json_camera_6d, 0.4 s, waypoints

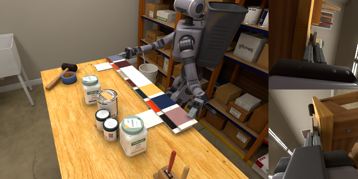R -127 -294 1485, -79 34 -51, -1 82 57, 7. L 287 145 875, -59 45 -67, 1 -83 -56, 11. Camera 1588, 2 -82 -57
{"right": {"position": [-0.127, -0.294, 1.485], "rotation": [-0.613, -0.461, 0.642, -0.015, 0.819, 0.574], "gripper": 0.007}, "left": {"position": [0.287, 0.145, 0.875], "rotation": [0.808, 0.340, -0.481, 0.012, -0.826, -0.563], "gripper": 0.011}}

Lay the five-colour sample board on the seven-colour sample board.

{"right": {"position": [-0.127, -0.290, 1.486], "rotation": [-0.607, -0.458, 0.649, -0.020, 0.825, 0.564], "gripper": 0.000}, "left": {"position": [0.287, 0.148, 0.878], "rotation": [0.807, 0.342, -0.482, 0.013, -0.825, -0.565], "gripper": 0.000}}
